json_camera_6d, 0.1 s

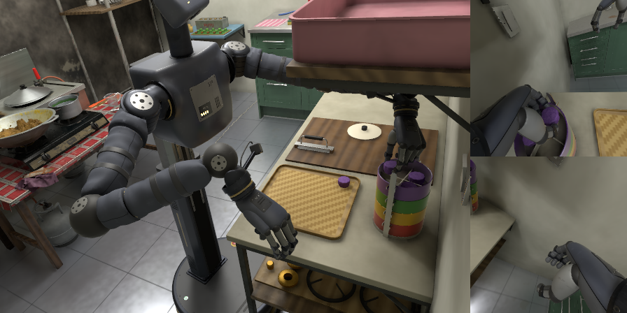R 88 186 771, 14 83 55, 79 24 -56, 47, tips 15 16 124, 21 78 125, 4 79 125, -12 79 122, -28 81 109. L 433 25 962, -14 85 50, -4 -51 86, 20, tips 15 -23 124, 15 -72 125, 6 -43 69, -10 -41 61, -22 -40 55. Base. Camera 833, -14 -83 -55
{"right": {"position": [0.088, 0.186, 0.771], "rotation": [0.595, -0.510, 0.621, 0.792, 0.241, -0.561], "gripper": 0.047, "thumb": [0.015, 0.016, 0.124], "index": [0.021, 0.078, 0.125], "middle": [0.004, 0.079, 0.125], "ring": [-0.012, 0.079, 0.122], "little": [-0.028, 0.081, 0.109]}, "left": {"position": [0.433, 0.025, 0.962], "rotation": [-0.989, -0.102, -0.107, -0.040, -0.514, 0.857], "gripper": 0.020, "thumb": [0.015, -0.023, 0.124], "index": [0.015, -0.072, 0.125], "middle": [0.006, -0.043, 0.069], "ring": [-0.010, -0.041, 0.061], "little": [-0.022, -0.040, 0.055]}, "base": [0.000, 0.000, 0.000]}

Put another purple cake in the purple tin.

{"right": {"position": [0.088, 0.186, 0.771], "rotation": [0.595, -0.509, 0.622, 0.792, 0.241, -0.561], "gripper": 0.048, "thumb": [0.015, 0.016, 0.124], "index": [0.021, 0.078, 0.125], "middle": [0.004, 0.079, 0.125], "ring": [-0.012, 0.079, 0.122], "little": [-0.027, 0.081, 0.109]}, "left": {"position": [0.435, 0.033, 0.968], "rotation": [-0.989, -0.102, -0.107, -0.040, -0.514, 0.857], "gripper": 0.005, "thumb": [0.015, -0.026, 0.123], "index": [0.015, -0.069, 0.125], "middle": [0.006, -0.043, 0.069], "ring": [-0.011, -0.041, 0.060], "little": [-0.021, -0.040, 0.056]}, "base": [0.000, 0.000, 0.000]}
